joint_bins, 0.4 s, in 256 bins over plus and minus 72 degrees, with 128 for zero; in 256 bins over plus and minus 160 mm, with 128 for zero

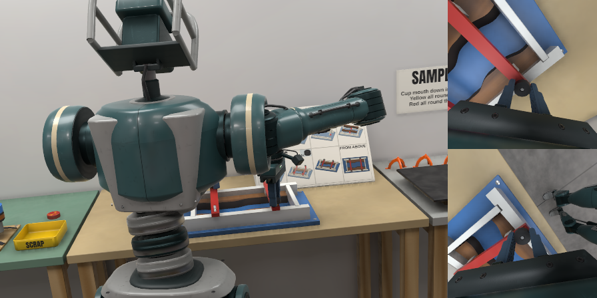R joints 95 58 -112 122 -97 74 168, 373 -231 983, 0 0 -100, -97 23 0, 29. L joints 87 1 -101 58 -87 79 -168, 540 -16 983, 0 0 -100, 70 71 0, 31. Torso joints 494. Base. Camera -1077 -332 1550, 95 16 -26, 14 -99 -9

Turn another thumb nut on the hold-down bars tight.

128 129 128 128 128 127 128 103 128 128 128 128 128 128 127 106 128 128 128 128
